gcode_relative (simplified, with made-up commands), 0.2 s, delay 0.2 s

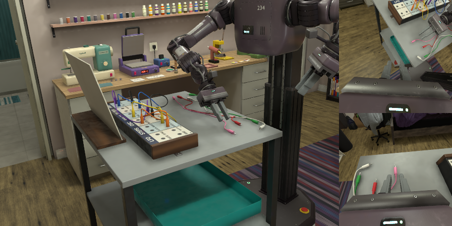R 476 134 51, 13 73 -67, 99 -17 0, 22. L 447 428 209, 32 -46 -83, -70 -71 12, 22. Base. Camera 1323 942 491, -56 -76 -33, -79 61 -6

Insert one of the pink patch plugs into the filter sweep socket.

T1 G91 G1 X2.0 Y13.0 Z-14.3 A0.0 B0.1 C0.7 S21.7
T2 G91 G1 X0.1 Y0.4 Z-0.2
